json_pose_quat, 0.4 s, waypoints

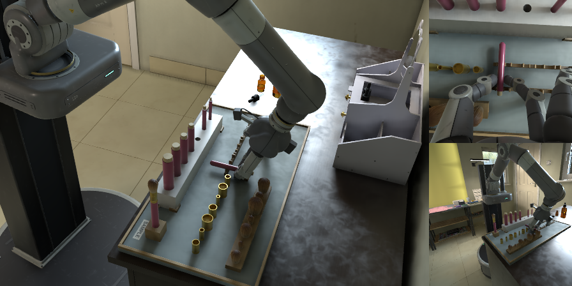R 536 132 37, -41 -10 -91, -18 98 -2, 11, tips 0 -18 176, 30 121 161, 0 16 179, -30 125 157. Base. Camera 893 -698 865, -36 68 -64, 87 49 3
{"arm": {"position": [0.536, 0.132, 0.037], "rotation": [0.214, 0.088, -0.972, 0.032], "gripper": 0.011, "thumb": [0.000, -0.018, 0.176], "index": [0.030, 0.121, 0.161], "middle": [0.000, 0.016, 0.179], "ring": [-0.030, 0.125, 0.157]}, "base": [0.000, 0.000, 0.000]}

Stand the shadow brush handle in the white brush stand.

{"arm": {"position": [0.535, 0.131, 0.040], "rotation": [0.214, 0.088, -0.972, 0.034], "gripper": 0.000, "thumb": [0.000, 0.006, 0.165], "index": [0.030, 0.112, 0.168], "middle": [0.000, -0.018, 0.160], "ring": [-0.030, 0.113, 0.166]}}
